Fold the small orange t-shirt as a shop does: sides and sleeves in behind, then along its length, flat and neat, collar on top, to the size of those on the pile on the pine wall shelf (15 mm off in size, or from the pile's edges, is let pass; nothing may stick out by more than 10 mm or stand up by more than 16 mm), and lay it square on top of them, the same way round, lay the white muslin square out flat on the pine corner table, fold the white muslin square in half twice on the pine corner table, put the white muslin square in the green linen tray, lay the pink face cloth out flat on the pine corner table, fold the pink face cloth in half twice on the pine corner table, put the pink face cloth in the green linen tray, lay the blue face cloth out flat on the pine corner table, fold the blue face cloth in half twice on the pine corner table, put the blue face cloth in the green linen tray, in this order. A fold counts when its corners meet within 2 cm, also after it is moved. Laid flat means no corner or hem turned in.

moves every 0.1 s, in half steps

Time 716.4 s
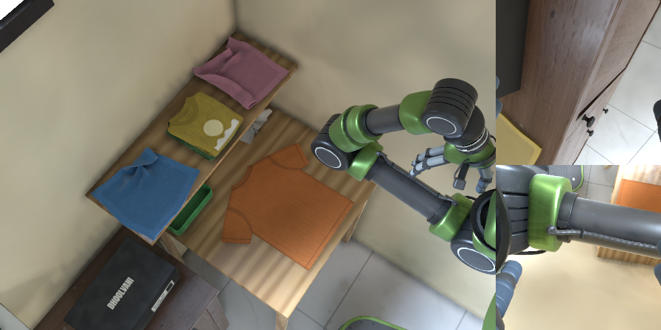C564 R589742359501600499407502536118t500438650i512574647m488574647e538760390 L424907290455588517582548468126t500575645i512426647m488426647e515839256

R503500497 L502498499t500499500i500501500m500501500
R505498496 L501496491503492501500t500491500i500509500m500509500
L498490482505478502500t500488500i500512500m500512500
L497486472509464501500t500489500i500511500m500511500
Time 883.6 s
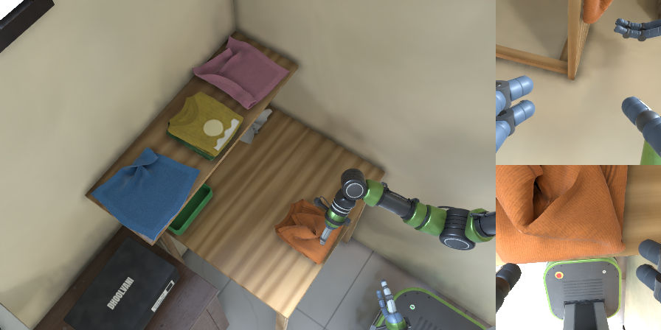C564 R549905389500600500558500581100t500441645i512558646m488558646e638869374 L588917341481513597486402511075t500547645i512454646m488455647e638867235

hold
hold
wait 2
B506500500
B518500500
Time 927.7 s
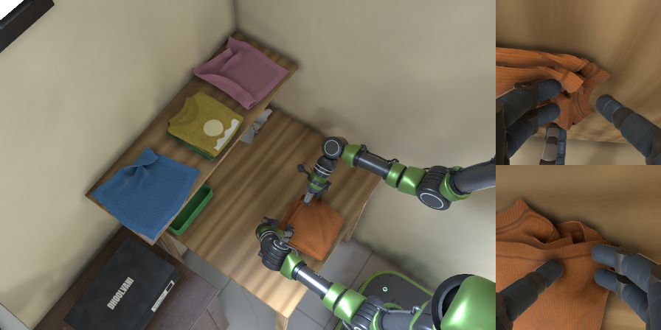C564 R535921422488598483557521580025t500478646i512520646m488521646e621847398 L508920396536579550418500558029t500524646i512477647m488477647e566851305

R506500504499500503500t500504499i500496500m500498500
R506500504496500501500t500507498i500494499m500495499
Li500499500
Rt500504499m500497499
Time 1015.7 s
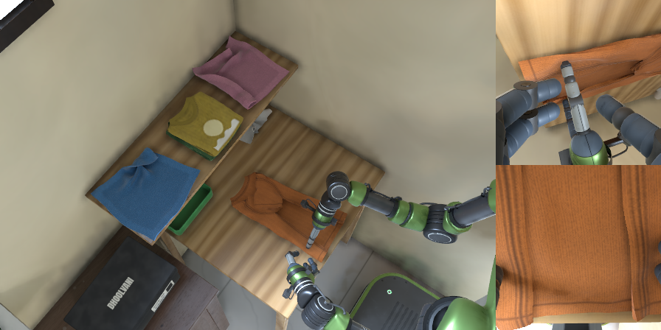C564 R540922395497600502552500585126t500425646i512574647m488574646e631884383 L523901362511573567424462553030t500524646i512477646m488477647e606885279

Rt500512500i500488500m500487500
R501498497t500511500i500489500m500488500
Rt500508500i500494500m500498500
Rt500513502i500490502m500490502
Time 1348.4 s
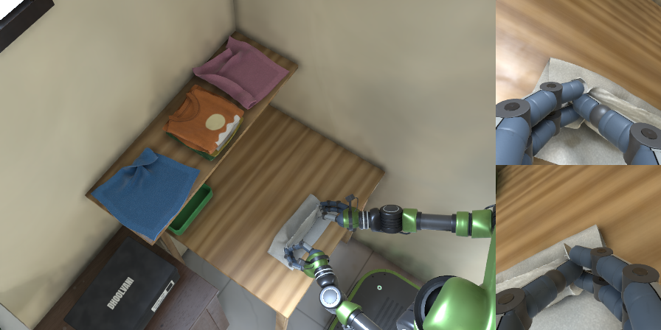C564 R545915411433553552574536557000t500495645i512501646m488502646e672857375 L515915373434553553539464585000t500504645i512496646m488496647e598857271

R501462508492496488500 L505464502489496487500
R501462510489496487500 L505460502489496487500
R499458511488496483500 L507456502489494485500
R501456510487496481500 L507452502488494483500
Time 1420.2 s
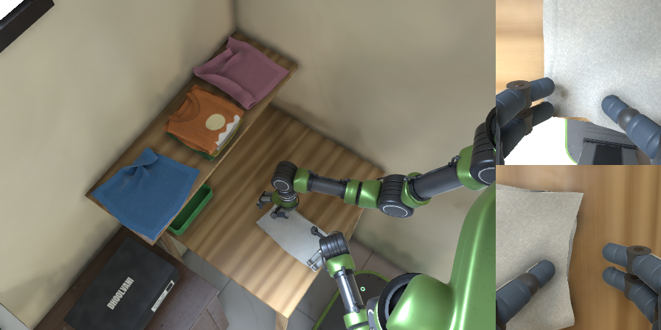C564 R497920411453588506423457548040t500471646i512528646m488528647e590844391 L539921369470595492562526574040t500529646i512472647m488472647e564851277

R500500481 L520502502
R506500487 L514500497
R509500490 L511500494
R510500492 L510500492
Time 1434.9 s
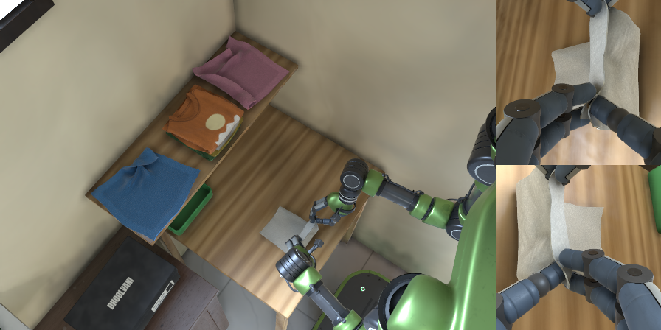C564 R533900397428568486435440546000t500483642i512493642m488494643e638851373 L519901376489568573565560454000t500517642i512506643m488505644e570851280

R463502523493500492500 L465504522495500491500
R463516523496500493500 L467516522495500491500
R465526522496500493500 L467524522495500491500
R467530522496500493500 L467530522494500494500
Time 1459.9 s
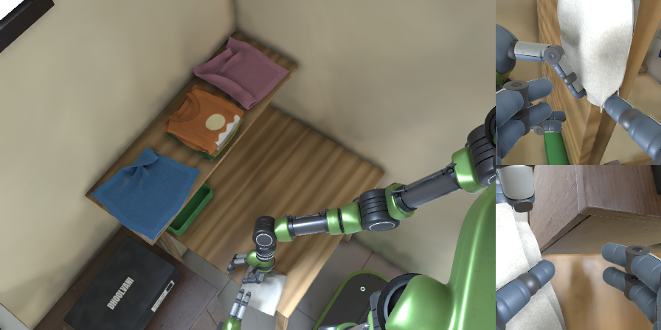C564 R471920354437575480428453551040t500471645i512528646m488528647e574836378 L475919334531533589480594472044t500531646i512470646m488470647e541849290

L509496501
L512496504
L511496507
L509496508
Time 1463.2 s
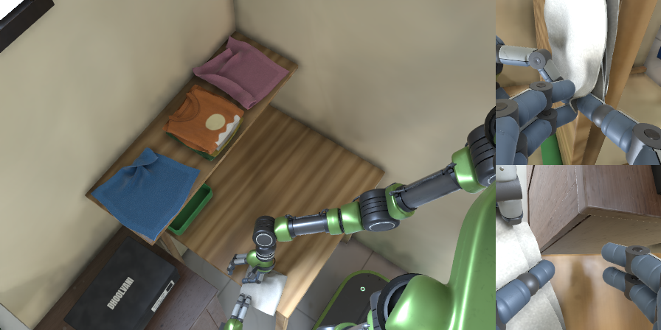C564 R471920354437575480428453551040t500471646i512528646m488528647e574836378 L476923334531533589480594472000t500507646i512489646m488493647e539849290

L502502499t500495500i500504500m500505500
Lt500495499i500504500m500506499
Lt500495499i500504500m500507499
Lt500497499i500505500
Li500505500m500504499
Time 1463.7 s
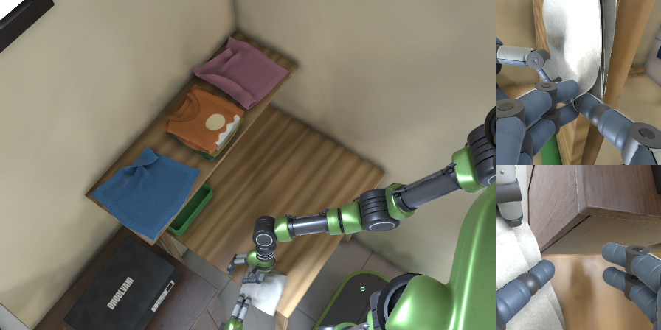C564 R471920354437575480428453551040t500471646i512528646m488528647e574836378 L476924334531533589480594472000t500506647i512492647m488494649e539849290

Li500506499m500503498
Li500507499
Lt500492497i500505498m500508497
Lt500488494i500508496m500511495
Lt500485492i500510494m500514494
Lt500485493i500510495
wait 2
L499500503
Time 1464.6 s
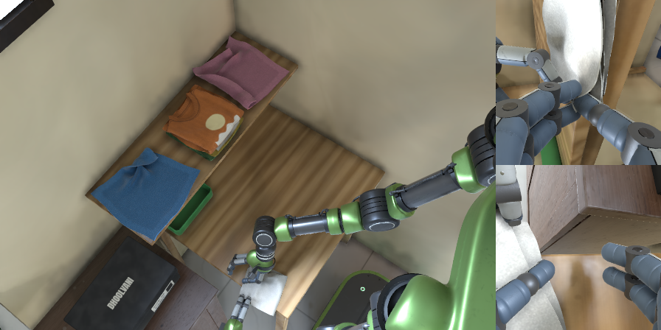C564 R471920354437575480428453551040t500471646i512528646m488528647e574836378 L476924334531533589480594472000t500505646i512494647m488496648e539849290

L497500503
L493500504
L493498504
L491498505
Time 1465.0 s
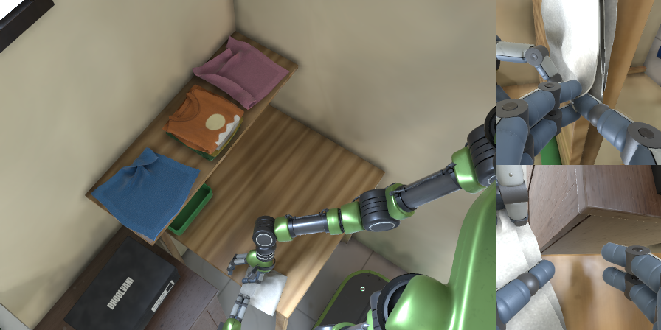C564 R471920354437575480428453551040t500471646i512528646m488528647e574836378 L475924334531533589480594472000t500505646i512494647m488496648e538849290

L491498505
L492500507
L494500506
Rt500496500
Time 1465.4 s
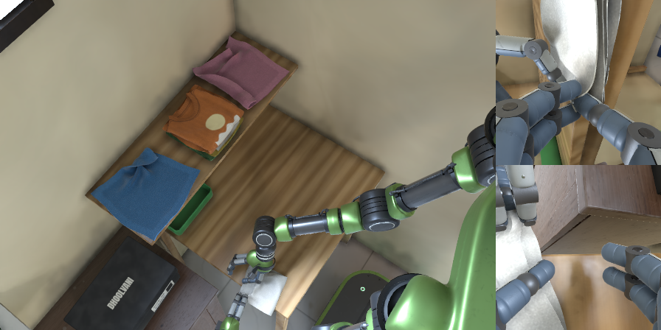C564 R471920354437575480428453551040t500471646i512528646m488528647e574836378 L473924335531533589480594472000t500505646i512494647m488496648e536848290

hold
L500498500
L500498500
Rt500496501
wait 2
R504496501
R503490501
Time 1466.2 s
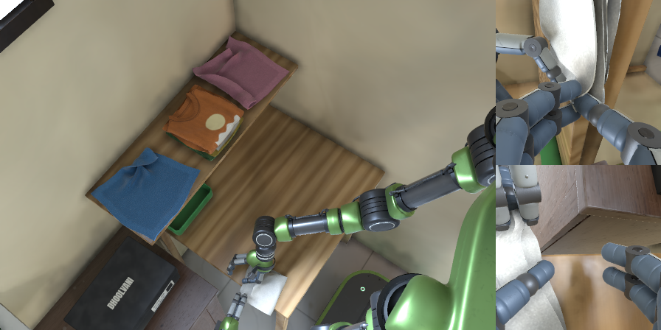C564 R471920354437575480428453551041t500470645i512528646m488528647e574836378 L473924335531533589480594472000t500505646i512494647m488496648e535848290

R501486502
R498480505t500498501
R496476508t500501500
R497472510t500503499
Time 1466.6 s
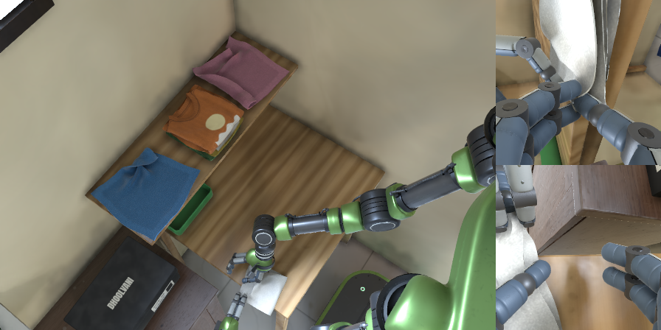C564 R471918355437575480428453551044t500467646i512528646m488528647e575837378 L473924335531533589480594472000t500505646i512494647m488496648e535848290

R498470511
R496472512
R497478510t500501500
hold
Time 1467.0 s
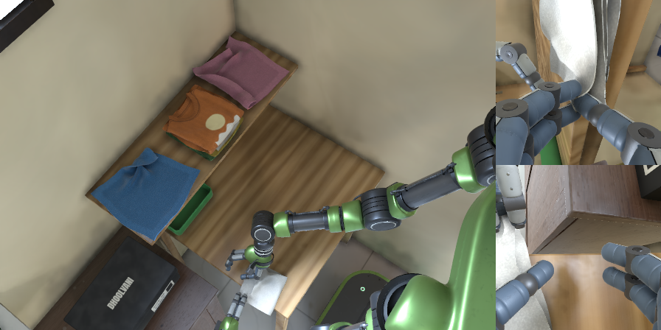C564 R470914356437575480428453551041t500470645i512528646m488528647e575837379 L473924335531533589480594472000t500505646i512494647m488496648e535848290

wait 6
R504498501
hold
hold
hold
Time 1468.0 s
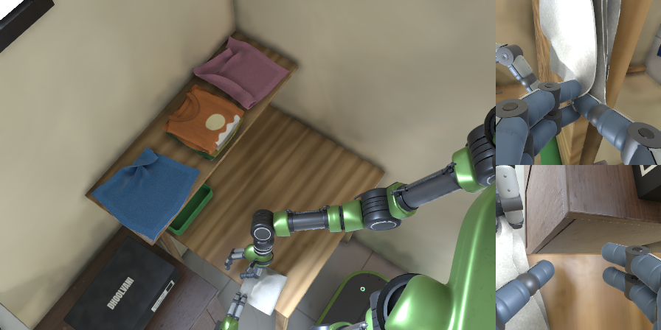C564 R470913357437575480428453551041t500470645i512528646m488528647e576837379 L473924335531533589480594472000t500505646i512494647m488496648e535848290

L503494501t500490495i500507497m500509496
L503490503t500505498i500494499m500495499
L506488504t500519500i500483500m500484499
L506488504t500525500i500476500m500478499
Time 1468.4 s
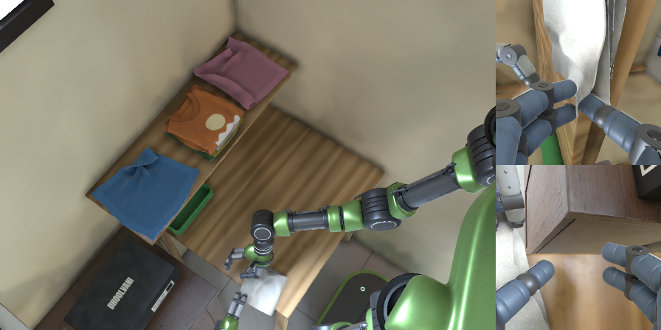C564 R470913357437575480428453551041t500470645i512528646m488528647e576837379 L473923336531533589480594472009t500514646i512486647m488489647e536848290

L506488504t500525500i500479500m500475499
L506488504t500514500m500484500
L506488504t500505499
L506486504i500498500
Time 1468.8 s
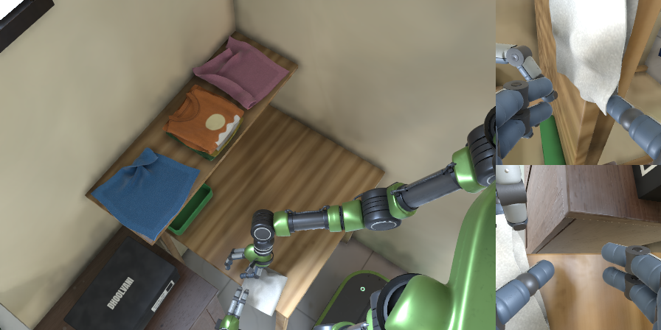C564 R470913357437575480428453551041t500470645i512528646m488528647e576837379 L473922336531533589480594472045t500532646i512470647m488470646e537849290

L506486504
L506486504
L506486504
L504486505
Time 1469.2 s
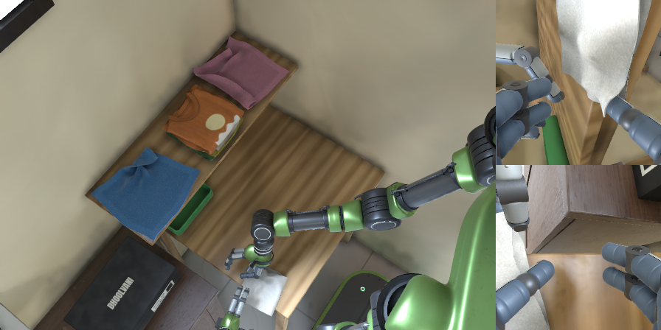C564 R470913357437575480428453551041t500470645i512528646m488528647e576837379 L474919337531533589480594472045t500531645i512469647m488470647e539849291

L506488504
L503490503
L499496496
L494502487
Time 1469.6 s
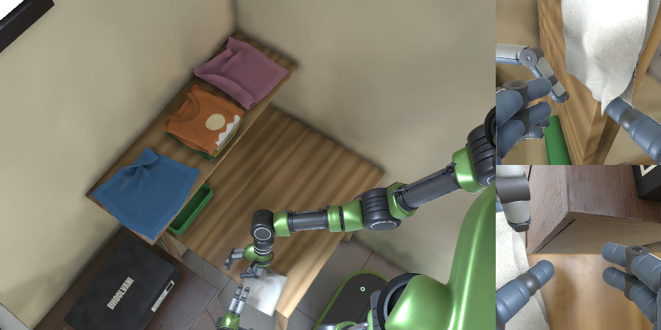C564 R470913357437575480428453551041t500470645i512528646m488528647e576837379 L474918337531533589480594472045t500531645i512469647m488470647e540849291

L488508479
L485514475
L485522475
L487528479
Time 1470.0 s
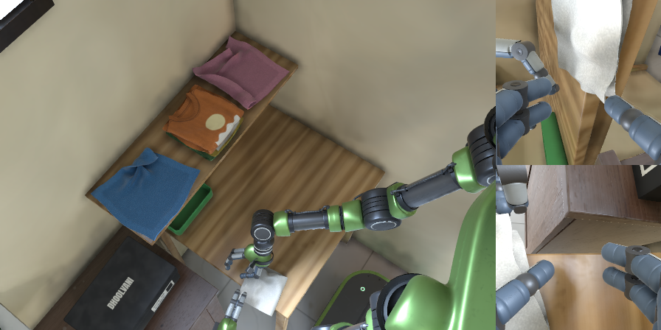C564 R470913357437575480428453551041t500470645i512528646m488528647e576837379 L471921333531533589480594472045t500531645i512469647m488470647e536848290

L493536485
L495538491
L501530496
hold
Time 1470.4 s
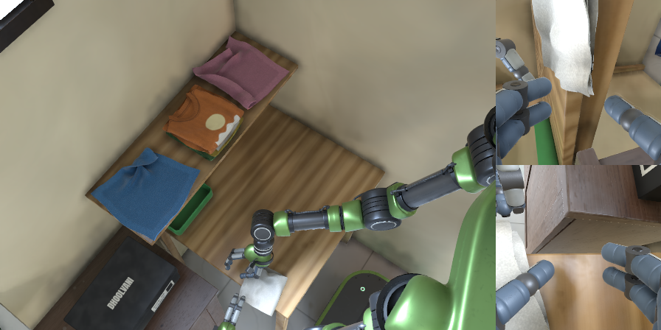C564 R470913357437575480428453551041t500470645i512528646m488528647e576837379 L470927332531532589481594473045t500531645i512469647m488469647e530847289

hold
hold
hold
R513478514 L509500501494498500500t500505500i500496500m500496500
R525460530 L515502499489496499500t500511500i500490500m500490500
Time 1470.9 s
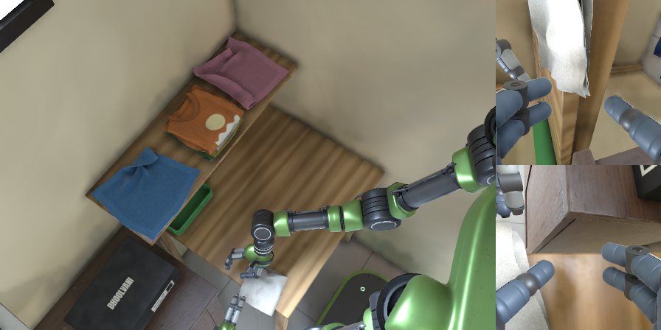C564 R470912357437575480428453551041t500470645i512528646m488528647e576838379 L470927332531533589480594472046t500532645i512469647m488469647e530847289

R536444543 L519504500487494498500m500490500
R541442547503500501500 L523504500484492497500
R546444550503502503500 L523504505487494498500
R550450553506502504500 L526502508488496502500
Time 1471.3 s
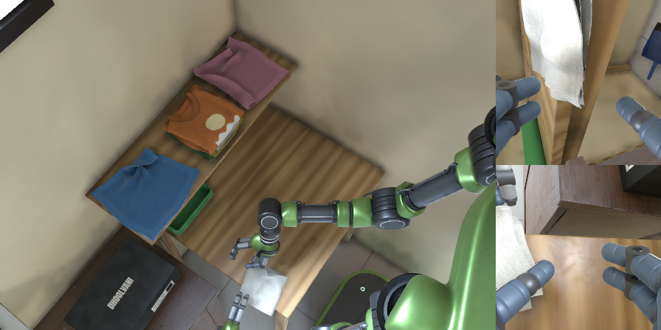C564 R476904364436575481428452551041t500470645i512528646m488528647e584842381 L473928332528540587483592464065t500542645i512460647m488460647e537848290

R552456554508502504500 L525502511491498503500
R555462555510504505500 L526500514491500503500
R557464557511504507500 L525500519
R560466558511504507500 L525498523494500502500
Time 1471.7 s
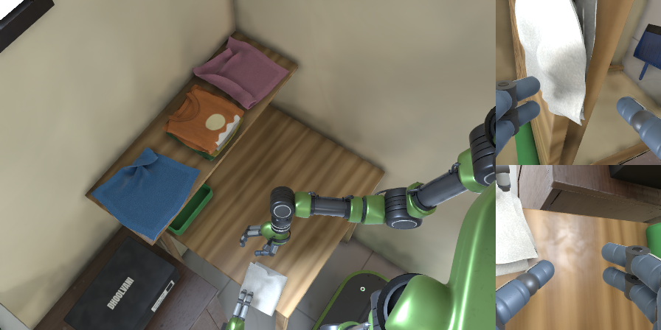C564 R484898373434574485430448550041t500470645i512528646m488528647e594846382 L477929334527545585482589459065t500542645i512460647m488459647e542850291

R560466558511504507500 L526496527
R560466558511504507500 L525496530
R560468558511504507500 L525496530499500503500
R560468558511504507500 L524494526
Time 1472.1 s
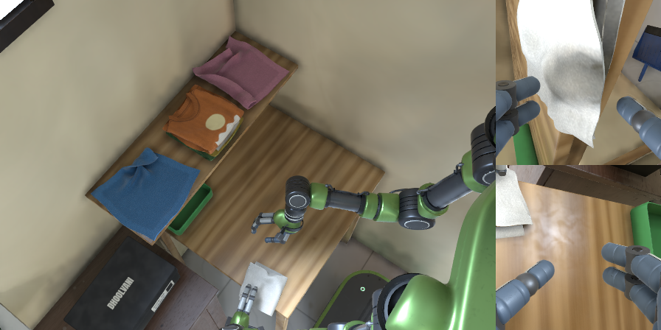C564 R493893382431572490433443548041t500470645i512528646m488528647e605849383 L480929338527546585481589458065t500542645i512460647m488459647e547851291

R560468558511504507500 L519488519
R560466558511504507500 L513480513
R560466558513506506500 L509474508
R559466556513506506500 L504470505
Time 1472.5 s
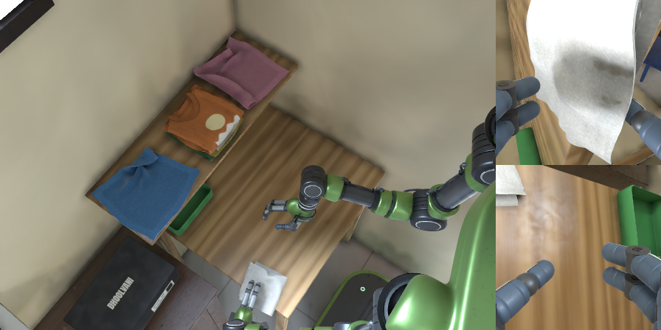C564 R502887391428570496437438546041t500470645i512528646m488528647e614851382 L483926341527547584481588457065t500542645i512460647m488459647e550851291

R559468556513506506500 L503470503
R559468556511504507500 L503472501
R560468558511504507500 L502474499
R560468558511504507500 L502474499
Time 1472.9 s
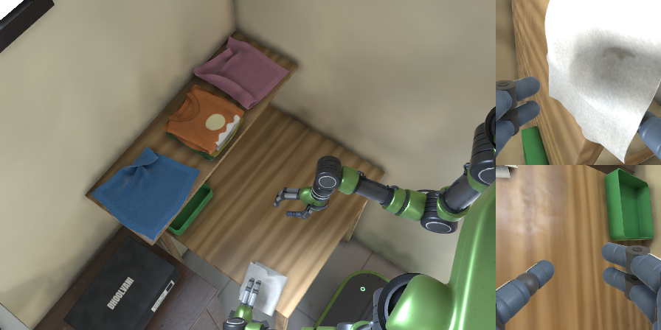C564 R511883400426567502440433543041t500470645i512528646m488528647e622852381 L483922341527547584481588457065t500542645i512460647m488459647e552851291

R558466558511504507500 L502474499
R559466556511504507500 L502472499
R559468556513504506500 L502476499
R559468556513506506500 L503478501
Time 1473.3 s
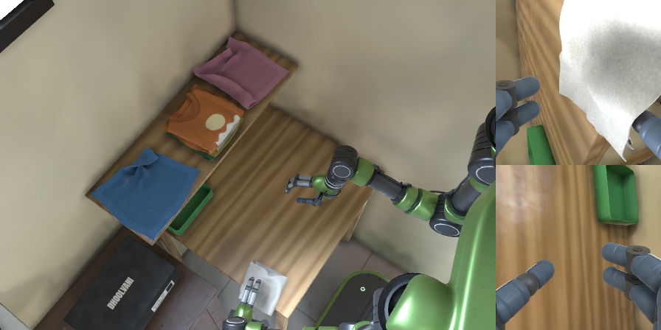C564 R519877409424564507443428541041t500470645i512528646m488528647e628852379 L483918341526547584481588457065t500542645i512460647m488459647e553851291

R559468556513506506500 L503482501
R557468555511504507500 L503482501
R541476539
R525486523505502502500
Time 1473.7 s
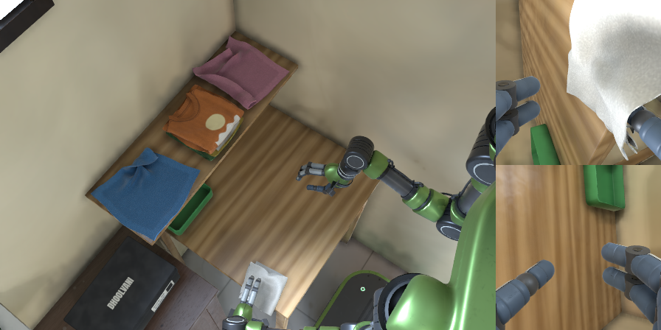C564 R528873418422561513447424538041t500470645i512528646m488528647e633851375 L483916341527547584481588457065t500542645i512460647m488459647e554851291

hold
hold
L502498499
hold
Lt500496500i500504500m500504500
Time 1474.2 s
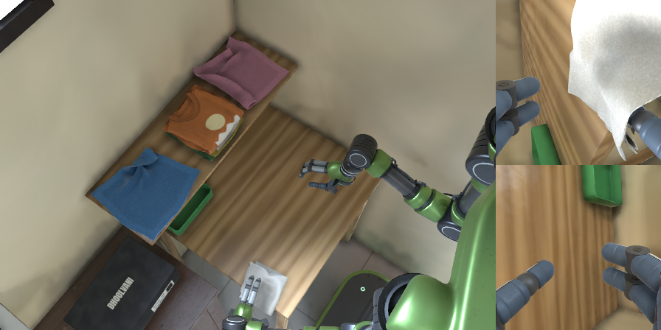C564 R529872419422561514447424537041t500470645i512528646m488528647e633851375 L483915341527546584481588458065t500542645i512460647m488459647e554851291

L502500499t500488500i500512500m500512500
L501504497t500488500
L501506496t500488500i500512500m500512500
L501506496t500488500i500512500m500512500
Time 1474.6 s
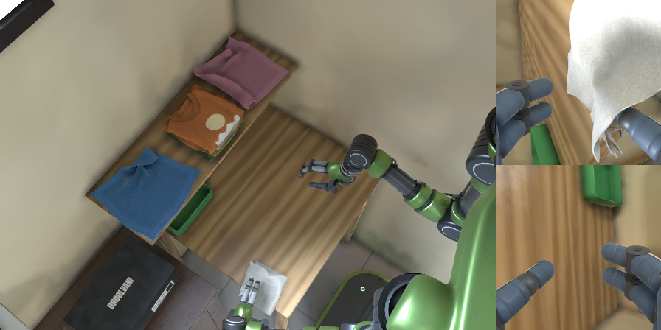C564 R529872419422561514447424537041t500470645i512528646m488528647e633851375 L483916341527546584481588458040t500529645i512472647m488472647e554851291

L501506496t500495500i500504500m500504500
L499506496t500492498i500507498m500507498
L499506496t500498500i500503500m500503500
L499506496t500494499i500506499m500506499
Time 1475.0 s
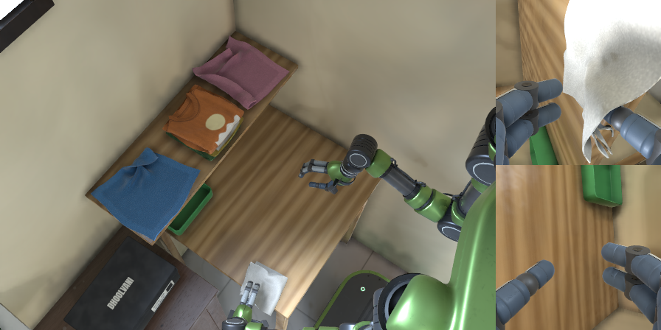C564 R529872419422561514447424537041t500470645i512528646m488528647e633851375 L483917341527546585481588458027t500522644i512478646m488478646e553851291

L501506496t500484494i500513496m500513496
L501506496t500499500i500501500m500501500
L501508496t500491497i500508498m500508498
L501508496t500507504i500495503m500495503
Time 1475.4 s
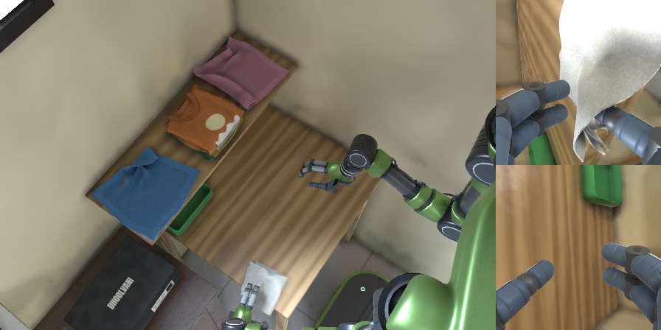C564 R529872419422561514447424537041t500470645i512528646m488528647e633851375 L482918340527546585481588458011t500514642i512486645m488485645e553851291

L499506496
L499506496i500495502m500495502
L499506496
L501506496
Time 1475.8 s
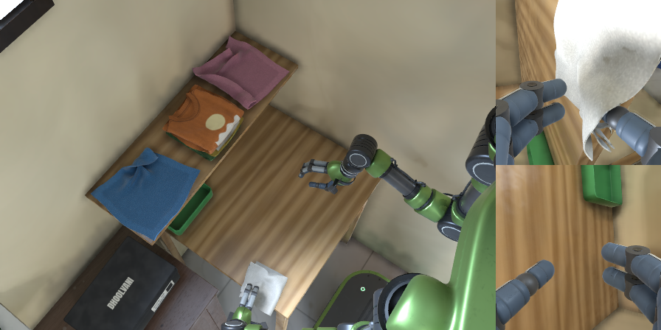C564 R529872419422561514447424537041t500470645i512528646m488528647e633851375 L482920339527546585481588458021t500520645i512481647m488481647e552851291

hold
L501502497
hold
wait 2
L501500497t500495500i500505500m500505500
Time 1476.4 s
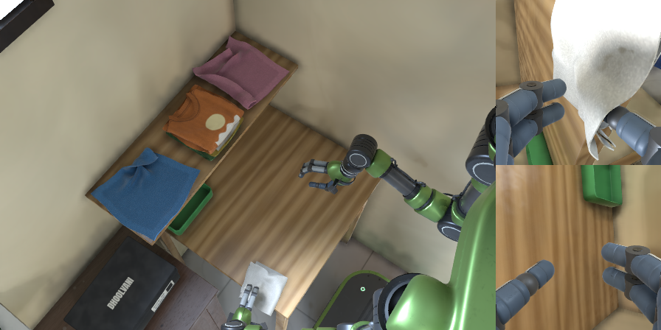C564 R529872419422561514447424537041t500470645i512528646m488528647e633851375 L482920339527546584481588458021t500520646i512481647m488481647e552851291

L501502497
L501504496t500495500i500505500m500505500
L501506496t500495500i500506500m500506500
L501506496t500495500i500505500m500505500
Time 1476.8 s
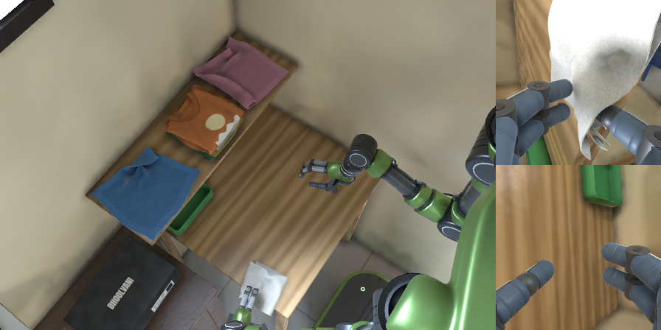C564 R529872419422561514447424537041t500470645i512528646m488528647e633851375 L482921339527546584481588458009t500514646i512487647m488487647e552851291

L501506496t500495500i500506500m500505500
L501506496t500495500i500506500m500506500
L501506496t500495500i500506500m500506500
Lt500494500i500506500m500506500
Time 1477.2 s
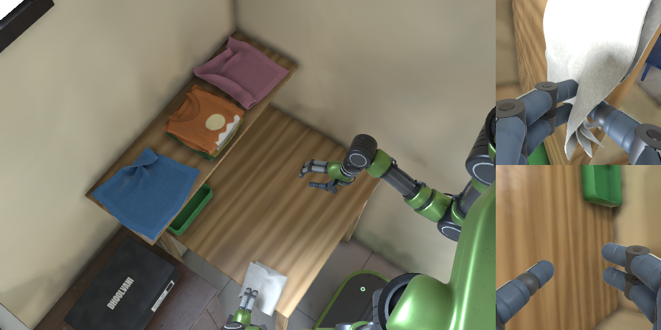C564 R529872419422561514447424537041t500470645i512528646m488528647e633851375 L481922338527546585481588458001t500510646i512492648m488491648e551851291

L501502497t500493499i500507499m500507499
Lt500498499i500508499m500508499
L500500500t500492497i500507497m500508497
Lt500487494i500510495m500511495
Lt500483493i500512494m500513494
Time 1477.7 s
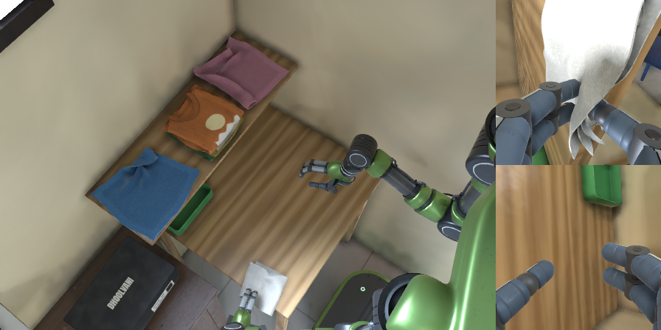C564 R529872419422561514447424537041t500470645i512528646m488528647e633851375 L481923338527546585481588458000t500510647i512494648m488493649e551851291

hold
Lt500484493
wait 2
R499500504501500504500 L506486506502498499500
R497502510504500507500 L511472513504494499500
R494504515508502510500 L515462518506492498500
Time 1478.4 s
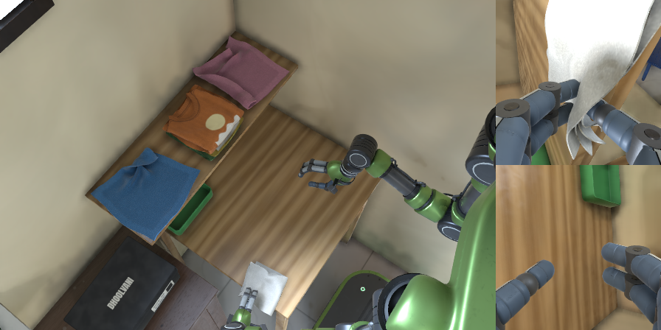C564 R529872420421560514448423537041t500470645i512528646m488528647e633851375 L481922338526546585481589458000t500510647i512494648m488493649e552851291

R495504516508502510500 L516458522508492497500
R494502519508502510500 L514456523509490497500
R494502519508502510500 L512454523509488497500
R493504517508502510500 L511452526511486496500
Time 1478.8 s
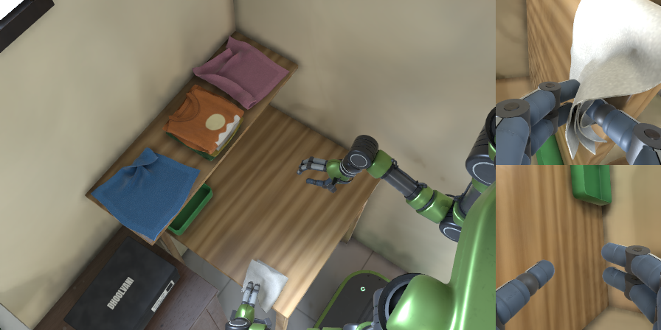C564 R527873423418555517453418534041t500470645i512528646m488528647e634851374 L484915342522542588485591460000t500510647i512494648m488493649e557852291

R493504517508502510500 L509450527511482496500
R493504517508502510500 L510450528511478496500
R493502517508502512500 L508448529514476497500
R495504516508502512500 L506448530514474497500
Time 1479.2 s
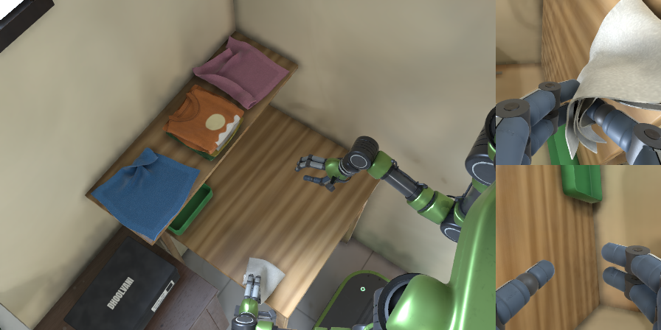C564 R526873426415549520458415531041t500470645i512528646m488528647e635851373 L485907347513537592491593464000t500510647i512494648m488493649e563852290

R495504516510502509500 L504448530514474497500
R493502517510502509500 L504450530512472498500
R493502517508502510500 L500454532512472498500
R494504519508502510500 L496460531513470500500
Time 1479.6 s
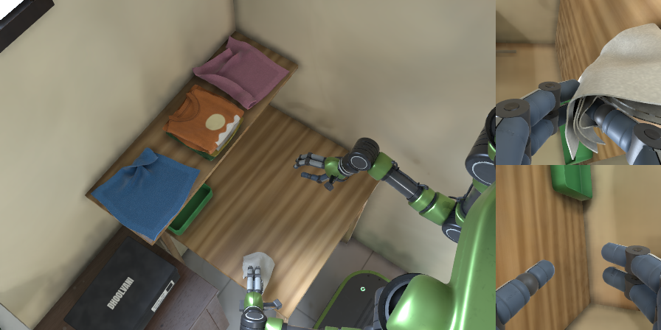C564 R524874429413543523463411527041t500470645i512528646m488528647e636851372 L484899352499530595497595470000t500510647i512494648m488493649e569851289

R494504519508502510500 L490464533513470500500
R493502517508502510500 L486470534511470501500
R493502517508502510500 L485474537511468501500
R493504517508502510500 L483476536510468503500
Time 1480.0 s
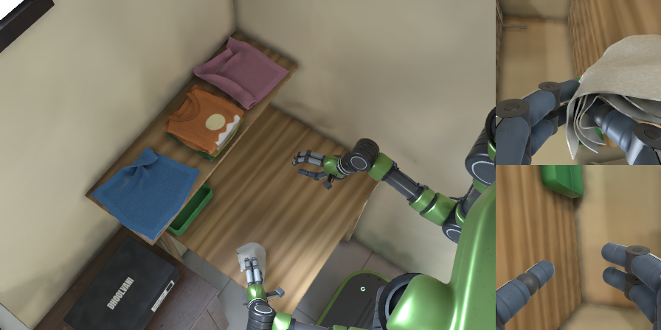C564 R523874431411538526467409524041t500470645i512528646m488528647e636851372 L482894357486525596501597474000t500510647i512494648m488493649e573851287

R493504517510502511500 L481476536510468503500
R493502517510500511500 L481478536510468503500
R493504517508502510500 L481478536510468503500
R493504517508502510500 L479478537509468501500
